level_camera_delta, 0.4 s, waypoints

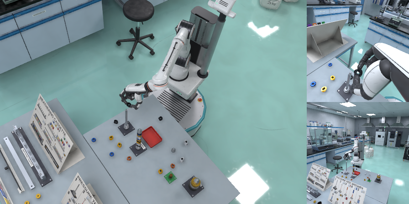R -39 1539 962, -21 92 -32, -83 0 55, 12, tips 25 42 154, 25 88 156, 9 64 89, -14 61 79, -31 59 72. Base. Camera 1805, 6 84 54, 100 -8 0

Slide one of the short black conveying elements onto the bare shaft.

R486514479499496498488t500507497i501492497m500500500r500500500l501500501
